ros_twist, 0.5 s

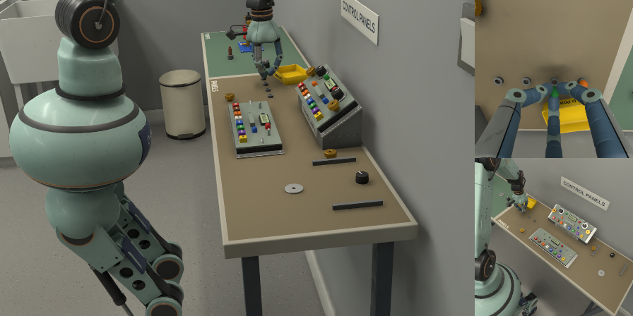R 405 230 42, 0 0 -100, 49 87 0, 9, tips 0 -11 147, 11 7 147, -12 7 146. Base. Camera 231 -1361 542, 4 90 -43, 99 -8 -7

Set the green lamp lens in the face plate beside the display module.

twist: {linear: {x: -0.025, y: -0.166, z: 0.068}, angular: {x: 0.00, y: 0.01, z: -0.22}}
gripper: {position: 0.000}
thumb: {thumb_x: 0.000, thumb_y: 0.000, thumb_z: 0.000}
index: {index_x: 0.000, index_y: 0.000, index_z: 0.000}
middle: {middle_x: 0.000, middle_y: 0.000, middle_z: 0.000}
cmd_vel: {linear: {x: 0.000, y: 0.000}, angular: {z: 0.000}}
